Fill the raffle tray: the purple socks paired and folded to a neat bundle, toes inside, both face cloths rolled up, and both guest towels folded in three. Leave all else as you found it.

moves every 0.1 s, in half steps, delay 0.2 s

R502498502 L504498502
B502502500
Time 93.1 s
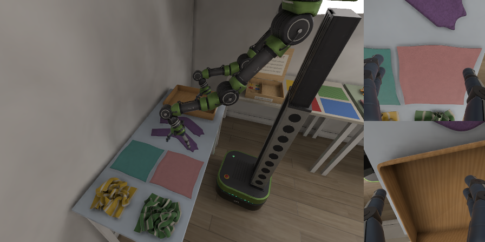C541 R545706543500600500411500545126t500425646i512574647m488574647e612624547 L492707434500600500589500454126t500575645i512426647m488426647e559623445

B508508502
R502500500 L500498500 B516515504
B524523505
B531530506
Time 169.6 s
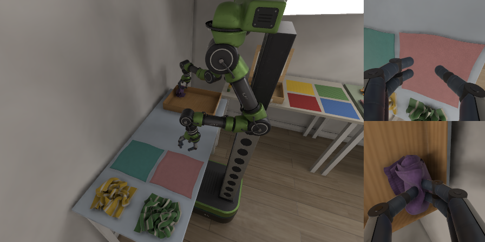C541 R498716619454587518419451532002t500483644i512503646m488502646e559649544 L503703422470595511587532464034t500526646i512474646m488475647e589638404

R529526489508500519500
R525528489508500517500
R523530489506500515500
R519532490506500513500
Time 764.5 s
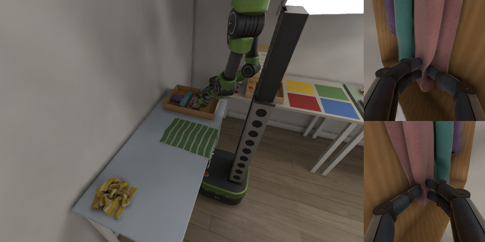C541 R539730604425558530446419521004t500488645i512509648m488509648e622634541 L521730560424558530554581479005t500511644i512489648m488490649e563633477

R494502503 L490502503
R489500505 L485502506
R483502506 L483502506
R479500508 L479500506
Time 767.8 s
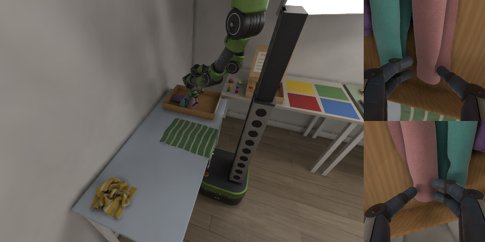C541 R536721605480598508409479536024t500479645i512520646m488520646e600636561 L518721562481598508591521464039t500529646i512473647m488473646e548627492

R515436492508500517500t500494500m500506500 L513436492508500517500
R511454493t500497500i500503500 L511454493506500513500
R507474495
hold
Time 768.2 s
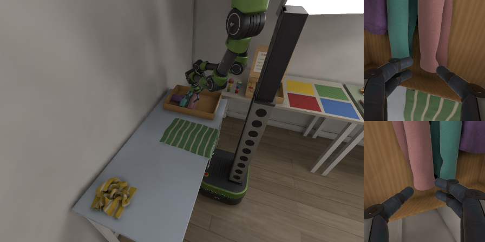C541 R538710604473596511411471536037t500472645i512526646m488526646e608636556 L520710561474596511589529464038t500529646i512473647m488473646e553631483

hold
hold
hold
R488520501495500489500 L498520502495500489500
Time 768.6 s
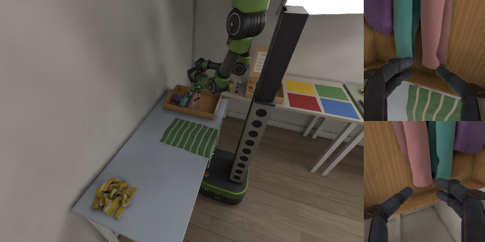C541 R538708604472595512412469535038t500472645i512526646m488527646e608636555 L521708561472595511588530465038t500529646i512473647m488473646e553631483

R474540505489498477500 L497540506491500477500
R471556507486498469500 L491556509488500467500
R477560507486498467500 L489560507486500465500
R488554503488500469500 L491554505488498469500
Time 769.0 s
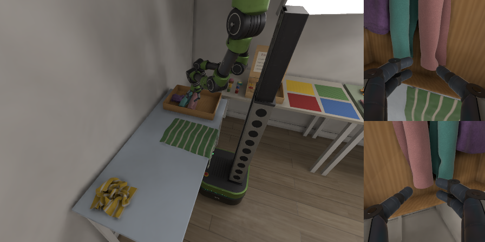C541 R536712605479597508409478536038t500472645i512526646m488527646e599636561 L521712561479597508590522464038t500529646i512473647m488473646e549628490

R496546500491500473500 L496546500491498475500
R502540496492500479500 L503538494498498484500
R504536496494500485500 L507534491506498495500
R507528493497500490500 L511528489508498499500
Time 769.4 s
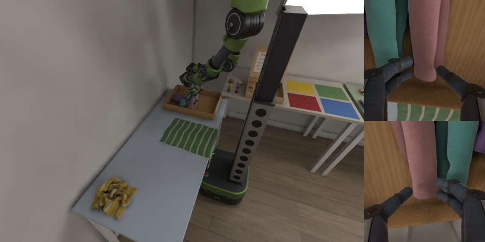C541 R534722606497600501407497536038t500472645i512526646m488527646e586634569 L519722563497600502593504463038t500529646i512473647m488473646e537615507

R513516492 L515516488504500500500
R521506490 L519506488500500496500
R525502489 L523502487496502496500
R525502489 L525502487496502496500
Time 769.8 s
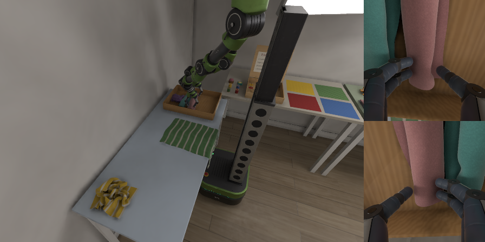C541 R535727605502600499407503536038t500472645i512527646m488527646e583633571 L521727562498600504593503464038t500529646i512473647m488473646e537614508

R523502489 L525502489496500496500
R519502490 L521500490m500501500
L513500492498500498500
hold
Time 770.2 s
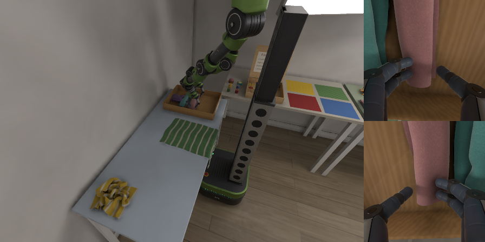C541 R539727603502600499407503536038t500472645i512527646m488527646e587634569 L524727561500600502593500464038t500529646i512473646m488472646e538615508

hold
L502498496
hold
Ri500501500
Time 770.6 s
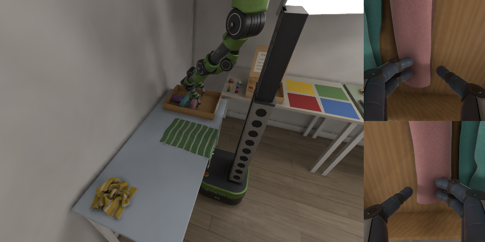C541 R540728603502600499407503536038t500472645i512527646m488527646e588634568 L525728560501600501593500463038t500529646i512473646m488473646e538614508

hold
hold
Ri500501501
L501498494m500501501
L501496494
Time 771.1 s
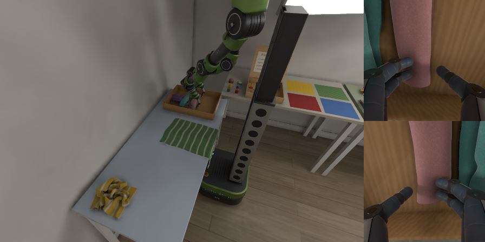C541 R540728603502600499407503536038t500472645i512527646m488527646e588634568 L525728560501600501593500463038t500529646i512473646m488473646e538615508

hold
hold
hold
hold
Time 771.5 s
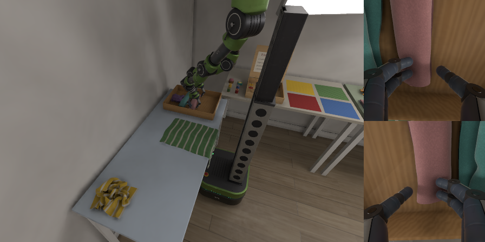C541 R540728603502600499407503536038t500472645i512527647m488527646e588634568 L525727560501600501593500463038t500529646i512473646m488473647e539616506

Li500500501m500500499
R502500498 L502500496
Ri500500499
R502500498
L502500498
hold
R498500500 L498500498i500500499
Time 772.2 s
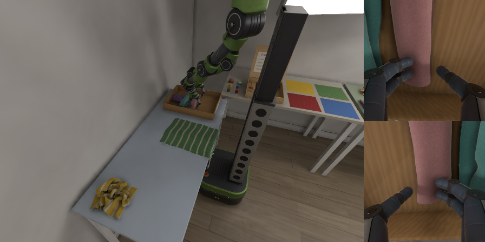C541 R540728603502600499407503536038t500472645i512527646m488527646e588634568 L525728560501600501593500463038t500529646i512473647m488473647e538616507

R496500500 L492498501502500500500
R492500503i500500501 L484498502502500502500
R488500503 L482498502504498504500
R484500504 L478498504507498505500
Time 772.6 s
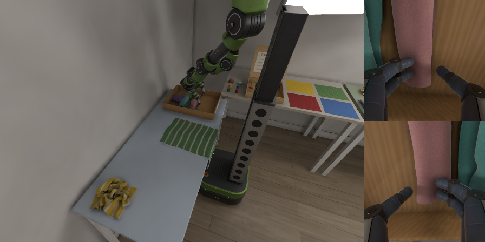C541 R539728603503600499407503536038t500472645i512527646m488527646e587634569 L524728560501600502593500463037t500529646i512474646m488473646e536612510

R484500504 L476498505507498505500
R484500504 L474498505507498505500
R482500504i500502501m500500501 L473498507507498507500m500499500
R482500504 L475498507507498507500
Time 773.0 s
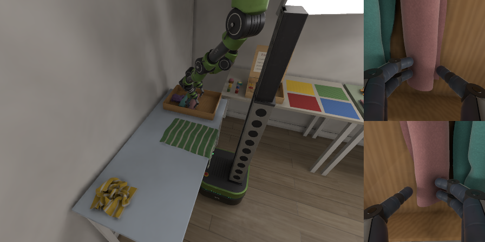C541 R537728604503600499407503536037t500472645i512526647m488527646e584633571 L520728562498600505593504465038t500529646i512473646m488473646e535612510

R486500504 L479496506507500505500
Ri500502500 L488498501504500504500
R496498500m500500499 L494498499
hold
